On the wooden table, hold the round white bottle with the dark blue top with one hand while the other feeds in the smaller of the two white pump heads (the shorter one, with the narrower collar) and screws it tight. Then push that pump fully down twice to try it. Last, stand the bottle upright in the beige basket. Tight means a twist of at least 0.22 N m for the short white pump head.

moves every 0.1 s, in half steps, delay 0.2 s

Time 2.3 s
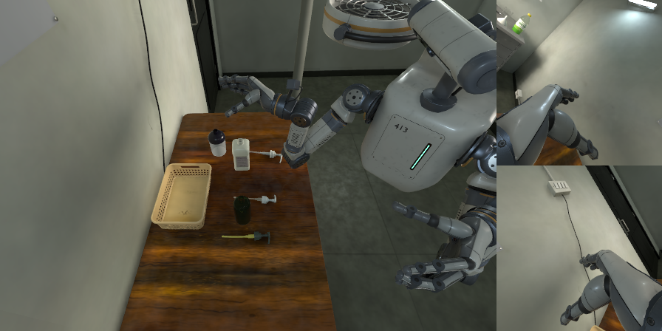C549 R478597397403516485480471594096t515488623i521606624m504606625r487607622l472604602e535662401 L559593293403500526526505597096t515512623i521394624m504394625r487393622l472396602e628662305

hold
R495512510502496496500
R489530529505488490500
R483548549509480482500
R477562561511474475500
R475570567513472473500
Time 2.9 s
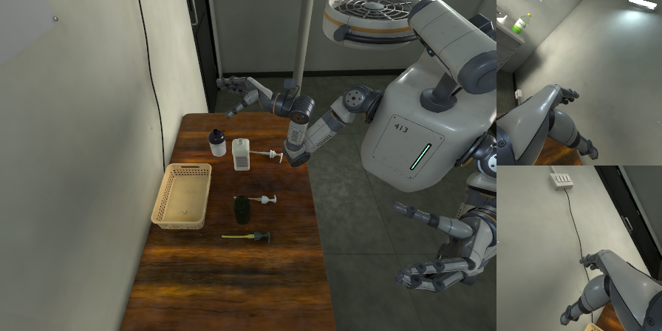C549 R476603403406525477470470591096t515488623i521606624m504606625r487607622l472604602e538665407 L559593293403500526526505597096t515512623i521394624m504394625r487393622l472396602e628662305

R473570567515470475500e538522574
R473570567515470473500e536514572
R472572570513470473500e529506565
R472574570513470473500
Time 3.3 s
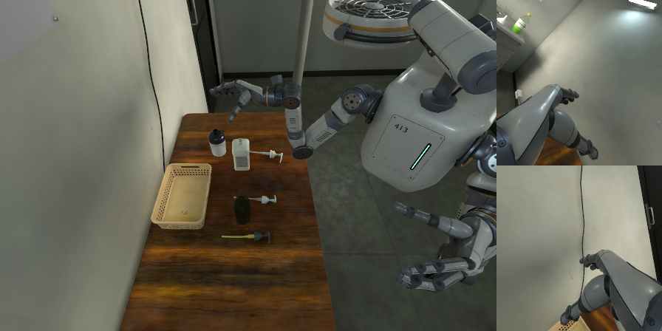C549 R471619417420545461445469578096t515488623i521606624m504606625r487607622l472604602e545670423 L559593293403500526526505597096t515512623i521394624m504394625r487393622l472396602e628661305

R472572570513472473500
R472572570513472473500
R471572568513472473500
R471572568513470473500
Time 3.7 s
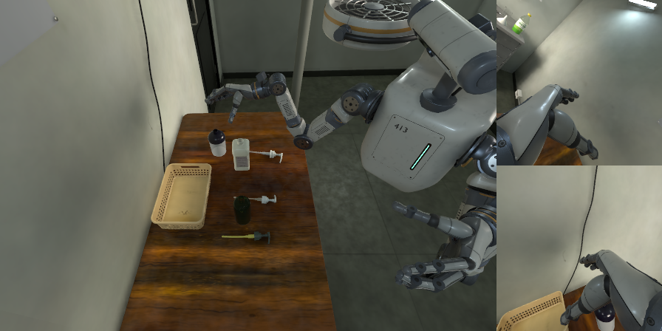C549 R465638434443565449422478558096t515488623i521606624m504606625r487607622l472604602e549669435 L559593293403500526526505597096t515512623i521394624m504394625r487393622l472396602e628662305

R471572568515470473500
R471574568515472473500
R471574568515472473500
R475566561513474477500
